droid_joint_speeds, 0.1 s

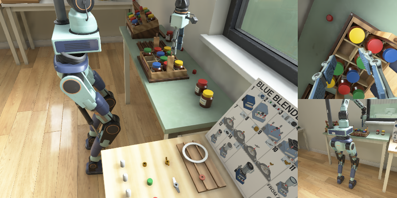R joints -17 39 -43 105 34 49 3, 496 -130 935, 0 -1 -100, -71 -70 0, 60. Torso joints 381. Base. Camera 53 -1123 1395, 23 76 -60, 96 -26 4

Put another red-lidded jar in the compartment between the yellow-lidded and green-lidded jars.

[0.59, 0.45, 0.03, -0.81, 0.10, 0.40, -0.27, 0.56, 0.005, 0.000, 0.000, 0.00]
